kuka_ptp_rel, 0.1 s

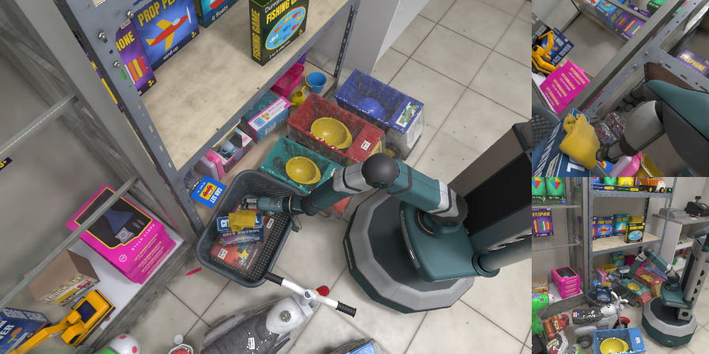R joints 15 48 112 -55 0, 691 -152 417, 59 -16 -79, 77 -20 61, 81, tips 15 -1 124, 21 95 126, 4 94 125. Torso joints 153. Camera 704 330 1713, -6 -43 -90, -99 12 0

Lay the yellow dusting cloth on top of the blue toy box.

PTP_REL {A1 0.28, A2 -3.66, A3 3.22, A4 0.42, A5 0.02}
